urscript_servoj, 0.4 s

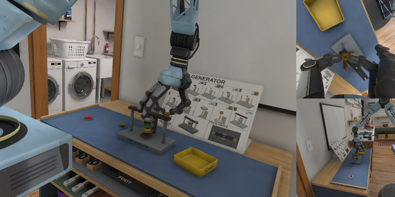R joints 47 34 44 113 -25 50 -128, 613 -112 153, -9 8 -99, -74 66 12, 16, tips 0 -22 158, 30 95 176, 0 18 161, -30 95 176. Torso joints 522. Camera -99 -438 411, 84 48 -26, 52 -85 9
servoj([0.8250, 0.5852, 0.7634, 1.9732, -0.4340, 0.8769, -2.2361])
rq_move(228)
set_thumb([0.000, -0.022, 0.158])
set_index([0.030, 0.095, 0.176])
set_middle([0.000, 0.018, 0.161])
set_ring([-0.030, 0.095, 0.176])
set_torso([0.522])

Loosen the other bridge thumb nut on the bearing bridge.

servoj([0.8704, 0.6588, 0.9040, 1.9622, -0.6482, 0.9822, -2.8321])
rq_move(253)
set_thumb([0.000, -0.015, 0.155])
set_middle([0.000, 0.006, 0.154])
